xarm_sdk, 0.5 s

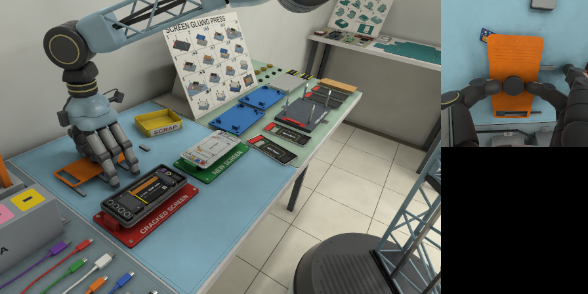R 951 -59 815, -6 5 -100, -77 63 8, 39, tips 0 -34 157, 30 95 176, 0 29 160, -30 95 176. Camera 740 554 1285, -12 -82 -56, -99 7 10
arm.set_servo_cartesian([951.5, -58.6, 815.3, 175.5, -0.1, -129.1])
arm.set_gripper_position(220)
arm.move_thumb(0.0, -33.5, 157.1)
arm.move_index(30.3, 94.8, 176.3)
arm.move_middle(0.0, 29.1, 159.7)
arm.move_ring(-30.3, 94.8, 176.3)

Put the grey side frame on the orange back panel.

arm.set_servo_cartesian([948.0, -56.0, 845.7, 175.5, 0.0, -129.1])
arm.set_gripper_position(306)
arm.move_thumb(0.0, -41.7, 165.0)
arm.move_index(30.3, 111.8, 167.3)
arm.move_middle(0.0, 38.8, 166.1)
arm.move_ring(-30.3, 111.8, 167.3)
